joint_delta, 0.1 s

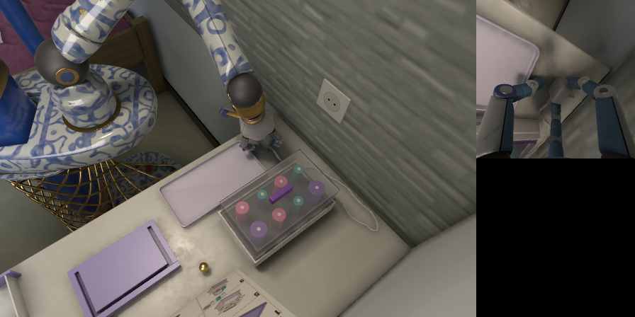R joints -20 49 -56 110 72 54 -104, 527 -132 30, 24 14 -96, 85 45 28, 45, tips 0 -29 146, 27 17 147, -26 16 147. Torso joints 448. Base. Camera 397 -617 749, 6 52 -85, 99 -13 0

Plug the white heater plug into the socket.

R500501501499500500501485t500500500i495499499m504501499 B500500500
